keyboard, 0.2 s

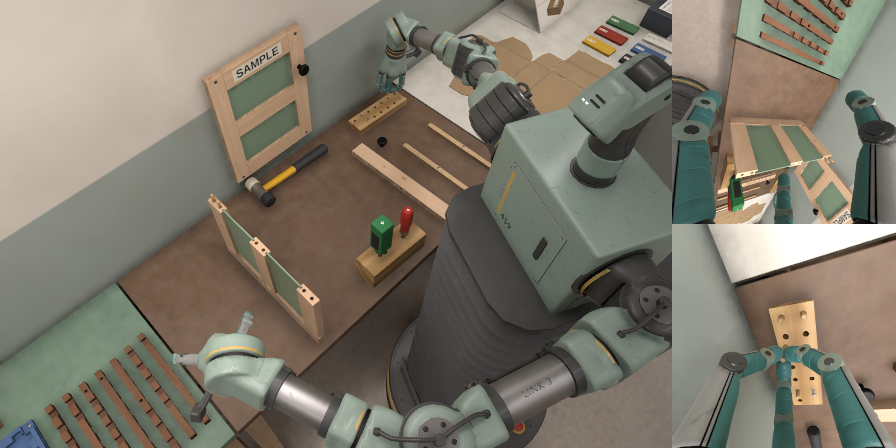R 136 1160 1261, -8 99 8, -1 7 -100, 3, tips 0 -10 146, 7 4 146, -9 5 146. L -231 898 291, -30 89 34, -95 -28 -11, 142, tips 0 82 147, 72 -42 146, -72 -42 146. Base. Camera 1233, -3 84 54, 100 3 0

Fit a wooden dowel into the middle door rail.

R> a16 r26 s37 q5 l1 x3 index 1 1 1 middle -1 1 1
